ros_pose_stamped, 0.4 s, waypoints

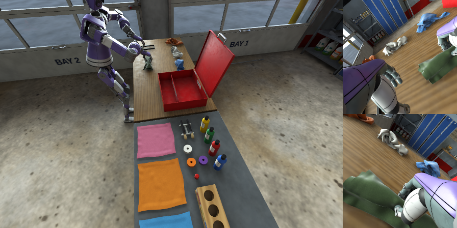R 402 -8 894, -1 0 -100, 100 0 -1, 7, tips 17 41 119, 20 63 123, 4 64 123, -12 69 121. L 337 190 968, 1 0 -100, -100 0 -1, 50, tips 15 -14 124, 21 -79 125, 4 -79 125, -12 -80 121. Base. Camera 408 -1524 1734, 10 64 -76, 98 -18 -2
right_pose: {position: {x: 0.4016, y: -0.0083, z: 0.8936}, orientation: {x: -0.707, y: -0.707, z: 0.003, w: 0.003}}
right_gripper: {position: 0.0071}
right_thumb: {thumb_x: 0.0165, thumb_y: 0.0413, thumb_z: 0.1192}
right_index: {index_x: 0.0205, index_y: 0.0627, index_z: 0.1235}
right_middle: {middle_x: 0.0043, middle_y: 0.0641, middle_z: 0.1225}
right_ring: {ring_x: -0.0121, ring_y: 0.0688, ring_z: 0.1209}
left_pose: {position: {x: 0.3367, y: 0.1905, z: 0.9679}, orientation: {x: -0.706, y: 0.708, z: -0.002, w: 0.002}}
left_gripper: {position: 0.0498}
left_thumb: {thumb_x: 0.0147, thumb_y: -0.0144, thumb_z: 0.1239}
left_index: {index_x: 0.0214, index_y: -0.0791, index_z: 0.1251}
left_middle: {middle_x: 0.0042, middle_y: -0.0793, middle_z: 0.1251}
left_ring: {ring_x: -0.0123, ring_y: -0.0800, ring_z: 0.1214}
base: {forward: 0.0000, left: 0.0000, turn_left: 0.000}

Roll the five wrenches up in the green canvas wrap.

right_pose: {position: {x: 0.4012, y: -0.0083, z: 0.8952}, orientation: {x: -0.710, y: -0.704, z: 0.006, w: 0.001}}
right_gripper: {position: 0.0000}
right_thumb: {thumb_x: 0.0166, thumb_y: 0.0411, thumb_z: 0.1208}
right_index: {index_x: 0.0203, index_y: 0.0581, index_z: 0.1230}
right_middle: {middle_x: 0.0041, middle_y: 0.0617, middle_z: 0.1237}
right_ring: {ring_x: -0.0121, ring_y: 0.0675, ring_z: 0.1207}
left_pose: {position: {x: 0.3371, y: 0.1904, z: 0.9673}, orientation: {x: -0.706, y: 0.708, z: -0.002, w: 0.002}}
left_gripper: {position: 0.0501}
left_thumb: {thumb_x: 0.0148, thumb_y: -0.0142, thumb_z: 0.1239}
left_index: {index_x: 0.0213, index_y: -0.0793, index_z: 0.1251}
left_middle: {middle_x: 0.0042, middle_y: -0.0794, middle_z: 0.1250}
left_ring: {ring_x: -0.0123, ring_y: -0.0802, ring_z: 0.1214}
base: {forward: -0.0003, left: 0.0004, turn_left: 0.000}
